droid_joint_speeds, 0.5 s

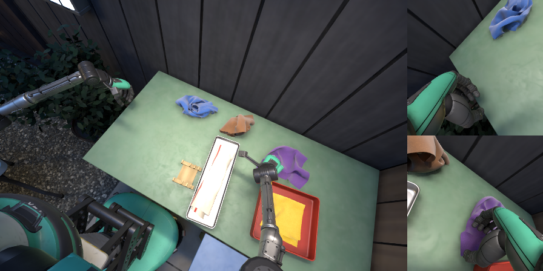R joints 77 61 -104 70 55 -32 52, 568 -476 781, -3 -7 -100, 95 -30 -1, 50, tips 15 14 125, 21 79 125, 4 79 125, -13 80 121, -28 82 110. L joints 46 41 -47 90 45 -73 24, 548 211 845, -21 4 -98, -96 17 22, 23, tips 15 -28 124, 21 -65 125, 4 -65 125, -13 -66 122, -28 -68 109. Torso joints 286. Base. Camera 238 -305 1560, 41 15 -90, 45 -89 5

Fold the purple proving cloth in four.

[-0.02, -0.02, 0.00, -0.03, 0.00, 0.02, 0.00, 0.48, 0.000, 0.000, 0.000, -0.003, 0.002, 0.000, 0.000, 0.000, 0.000, 0.000, 0.000, 0.000, 0.000, 0.000, 0.000, 0.00, 0.00, 0.00, 0.00, 0.00, 0.00, 0.00, 0.77, 0.000, 0.000, 0.000, 0.000, 0.000, 0.000, 0.000, 0.000, 0.000, 0.000, 0.000, 0.000, 0.000, 0.000, 0.000, 0.000, 0.000, 0.000, 0.000]
